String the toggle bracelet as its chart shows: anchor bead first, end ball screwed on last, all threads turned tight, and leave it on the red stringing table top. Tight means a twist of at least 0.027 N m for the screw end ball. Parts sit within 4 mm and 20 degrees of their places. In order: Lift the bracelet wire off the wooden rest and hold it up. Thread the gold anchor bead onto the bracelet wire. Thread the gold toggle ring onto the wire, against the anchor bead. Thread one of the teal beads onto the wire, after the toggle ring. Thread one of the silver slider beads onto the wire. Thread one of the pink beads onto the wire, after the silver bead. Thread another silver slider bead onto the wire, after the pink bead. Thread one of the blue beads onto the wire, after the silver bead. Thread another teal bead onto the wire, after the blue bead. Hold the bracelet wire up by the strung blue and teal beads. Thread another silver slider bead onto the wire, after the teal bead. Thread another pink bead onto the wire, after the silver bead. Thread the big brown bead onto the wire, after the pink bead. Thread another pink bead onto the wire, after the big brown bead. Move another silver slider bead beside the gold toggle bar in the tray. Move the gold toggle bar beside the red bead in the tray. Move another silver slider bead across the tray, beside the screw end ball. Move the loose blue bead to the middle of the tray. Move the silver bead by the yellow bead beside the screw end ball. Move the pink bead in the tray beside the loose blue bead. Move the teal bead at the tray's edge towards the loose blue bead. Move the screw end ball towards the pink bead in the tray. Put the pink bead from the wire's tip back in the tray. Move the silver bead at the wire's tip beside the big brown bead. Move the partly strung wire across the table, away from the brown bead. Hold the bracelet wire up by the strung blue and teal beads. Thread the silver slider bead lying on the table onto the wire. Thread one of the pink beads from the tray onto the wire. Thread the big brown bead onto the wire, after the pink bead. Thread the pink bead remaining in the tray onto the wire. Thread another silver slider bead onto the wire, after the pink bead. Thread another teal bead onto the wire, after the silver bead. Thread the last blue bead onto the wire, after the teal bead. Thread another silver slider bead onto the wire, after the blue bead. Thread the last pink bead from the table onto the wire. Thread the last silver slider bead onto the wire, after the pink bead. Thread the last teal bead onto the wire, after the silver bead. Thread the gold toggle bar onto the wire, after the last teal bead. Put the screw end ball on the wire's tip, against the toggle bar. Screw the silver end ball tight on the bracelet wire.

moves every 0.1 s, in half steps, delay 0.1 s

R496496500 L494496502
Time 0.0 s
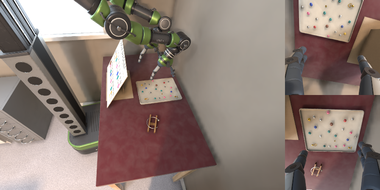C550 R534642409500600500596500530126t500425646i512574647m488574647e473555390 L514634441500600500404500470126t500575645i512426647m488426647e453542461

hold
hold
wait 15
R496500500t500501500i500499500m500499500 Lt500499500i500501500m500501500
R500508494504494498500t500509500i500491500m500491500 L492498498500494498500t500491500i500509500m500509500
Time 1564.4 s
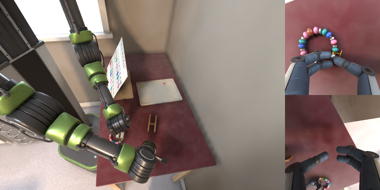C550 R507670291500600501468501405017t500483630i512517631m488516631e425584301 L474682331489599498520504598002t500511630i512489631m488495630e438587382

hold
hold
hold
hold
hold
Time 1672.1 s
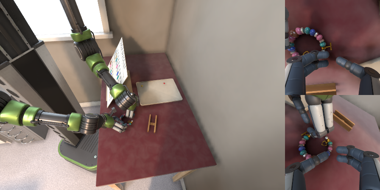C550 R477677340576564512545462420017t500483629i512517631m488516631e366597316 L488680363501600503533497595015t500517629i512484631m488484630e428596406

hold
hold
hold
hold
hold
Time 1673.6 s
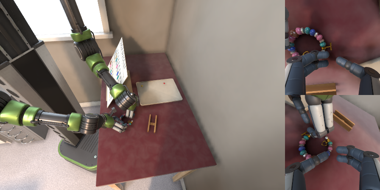C550 R477677340576564512545462420017t500483629i512517631m488516631e366597316 L488680363501600503533497595015t500517629i512484631m488484630e428596406

hold
hold
hold
hold
hold
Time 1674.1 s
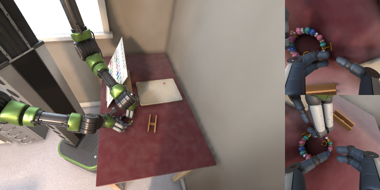C550 R477677340576564512545462420017t500483629i512517631m488516631e366597316 L488680363501600503533497595015t500517629i512484631m488484630e428596406

hold
hold
hold
hold
hold
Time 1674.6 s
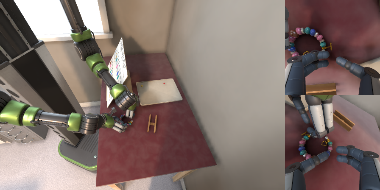C550 R477677340576564512545462420017t500483629i512517631m488516631e366597316 L488680363501600503533497595015t500517629i512484631m488484630e428596406

hold
hold
hold
hold
hold
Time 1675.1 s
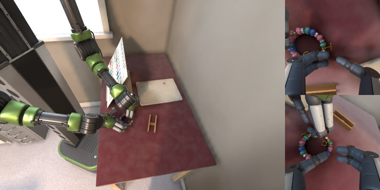C550 R477677340576564512545462420017t500483629i512517631m488516631e366597316 L488680363501600503533497595015t500517629i512484631m488484630e428596406

Li500497502
hold
hold
hold
Li500498503
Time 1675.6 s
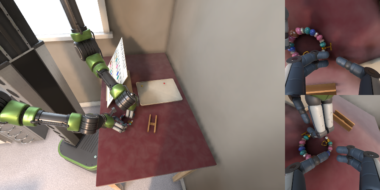C550 R477677340576564512545462420017t500483629i512517631m488516631e366597316 L488680363501600503533497595015t500517629i512484630m488484630e428596406

hold
hold
hold
hold
hold
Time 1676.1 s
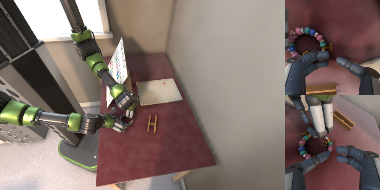C550 R477677340576564512545462420017t500483629i512517631m488516631e366597316 L488680363501600503533497595015t500517629i512484630m488484630e428596406

Li500498504
hold
hold
hold
hold
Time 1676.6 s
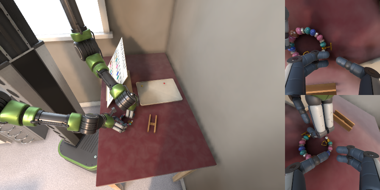C550 R477677340576564512545462420017t500483629i512517631m488516631e366597316 L488680363501600503533497595015t500517629i512485631m488484630e428596406

hold
hold
hold
Li500497503
hold
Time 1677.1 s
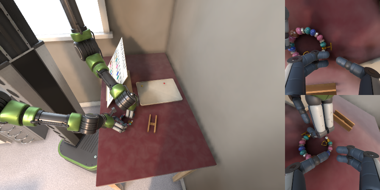C550 R477677340576564512545462420017t500483629i512517631m488516631e366597316 L488680363501600502533497595015t500517629i512485631m488484630e428596406

hold
hold
hold
hold
hold
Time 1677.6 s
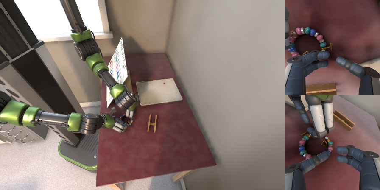C550 R477677340576564512545462420017t500483629i512517631m488516631e366597316 L488680363501600502533497595015t500517629i512485631m488484630e428596406

hold
hold
hold
Li500497502
hold
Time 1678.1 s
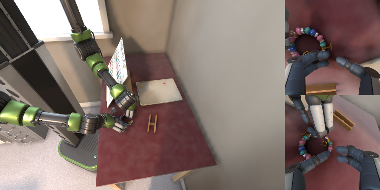C550 R477677340576564512545462420017t500483629i512517631m488516631e366597316 L488680363501600502533497595015t500517629i512485631m488484630e428596406

hold
hold
hold
hold
hold
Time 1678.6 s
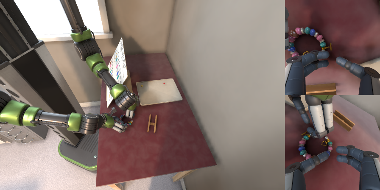C550 R477677340576564512545462420017t500483629i512517631m488516631e366597316 L488680363501600503533497595015t500517629i512484630m488484630e428596406

Li500498503
hold
hold
hold
hold
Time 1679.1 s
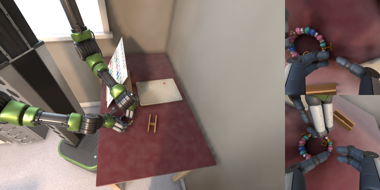C550 R477677340576564512545462420017t500483629i512517631m488516631e366597316 L488680363501600503533497595015t500517629i512484630m488484630e428596406

Li500498504
hold
hold
hold
Li500497503
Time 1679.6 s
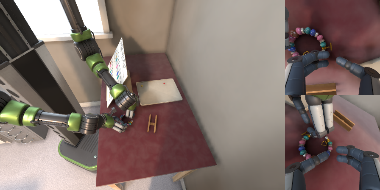C550 R477677340576564512545462420017t500483629i512517631m488516631e366597316 L488680363501600503533497595015t500517629i512485631m488484630e428596406

hold
hold
hold
hold
hold
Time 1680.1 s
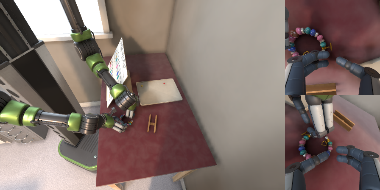C550 R477677340576564512545462420017t500483629i512517631m488516631e366597316 L488680363501600502533497595015t500517629i512485631m488484630e428596406

hold
hold
R501500502 L498508507
R500500503 L499508508
L500508510
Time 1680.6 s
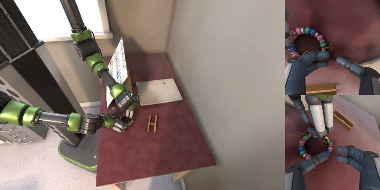C550 R477677340576564512545462420017t500483629i512517631m488516631e366597316 L488680363501600502533497595015t500517629i512485631m488484630e428596406

R500500503
R500500503 L499508508i500498502
hold
hold
hold
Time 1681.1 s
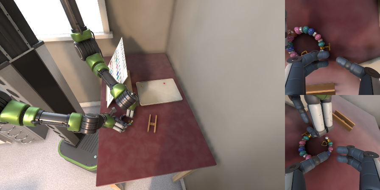C550 R478677340576564512545462420017t500483629i512517631m488516631e366597316 L488681364501600502533497595015t500517629i512484631m488484630e428596406

Li500498502
hold
hold
hold
hold
